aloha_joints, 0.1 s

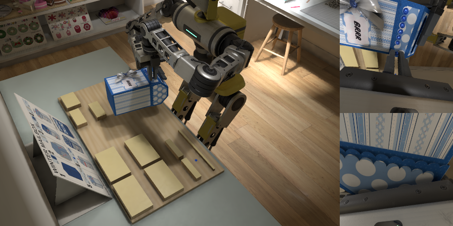R joints 26 50 -67 129 -45 9 -25, 295 31 140, 19 98 1, 38 -7 -92, 105. L joints 102 26 -80 114 -73 100 -11, 339 57 240, 0 2 -100, -98 18 1, 9. Torso joints 381. Base. Camera 854 924 1018, -41 -59 -70, -83 56 2
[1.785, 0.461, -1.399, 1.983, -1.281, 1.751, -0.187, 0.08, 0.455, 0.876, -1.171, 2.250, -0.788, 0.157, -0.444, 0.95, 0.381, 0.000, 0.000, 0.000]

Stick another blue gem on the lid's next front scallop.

[1.785, 0.440, -1.398, 1.969, -1.287, 1.745, -0.185, 0.07, 0.457, 0.877, -1.173, 2.251, -0.789, 0.155, -0.444, 0.64, 0.381, 0.000, 0.000, 0.000]
